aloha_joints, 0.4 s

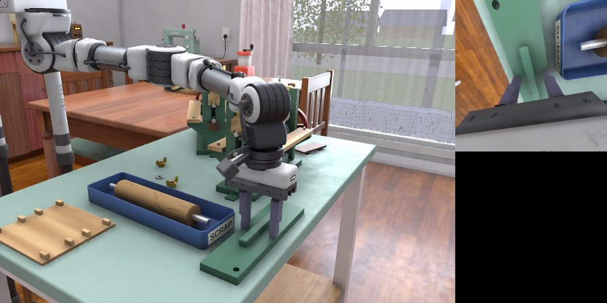R joints 2 88 93 45 -91 -86 60, 870 -288 878, 0 0 -100, -96 29 0, 46. Torso joints 658. Base. Camera 965 -887 1229, -24 91 -33, 97 26 1
[0.039, 1.535, 1.623, 0.781, -1.581, -1.505, 1.050, 0.42, 0.658, 0.000, 0.000, 0.000]

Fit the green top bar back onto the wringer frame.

[0.039, 1.535, 1.623, 0.780, -1.581, -1.506, 1.050, 0.00, 0.658, 0.000, 0.000, 0.000]
